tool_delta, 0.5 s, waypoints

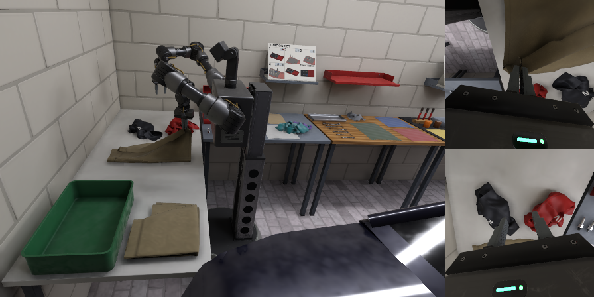R -407 544 1850, -9 99 15, 86 0 51, 50. L -189 652 1502, 2 99 17, -99 -1 16, 5. Base. Camera 1626, 3 46 89, 100 -7 0

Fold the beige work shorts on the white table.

R499499500500500500500 L502501499501501500501
